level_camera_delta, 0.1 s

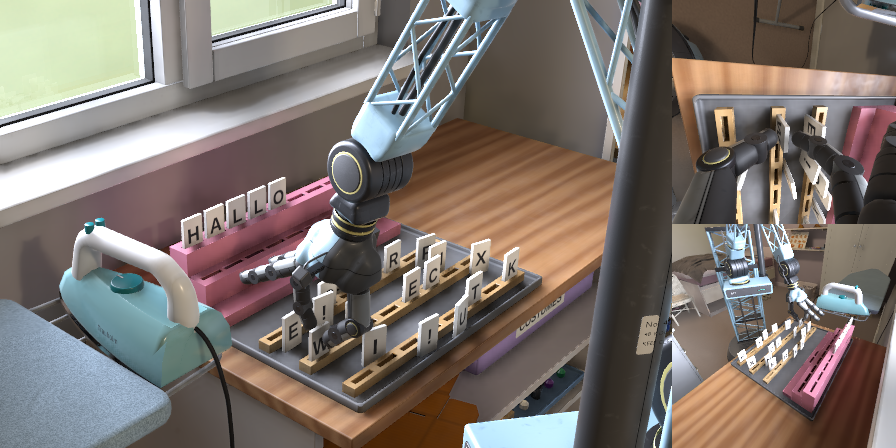R -7 753 1202, -21 96 17, -73 -27 63, 18, tips 0 -21 175, 30 127 155, 0 21 178, -30 127 155. Camera 823, 1 44 90, 100 -2 0

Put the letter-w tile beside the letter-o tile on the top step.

R500500500500500500496t500506499i500501499m500497500r500501499
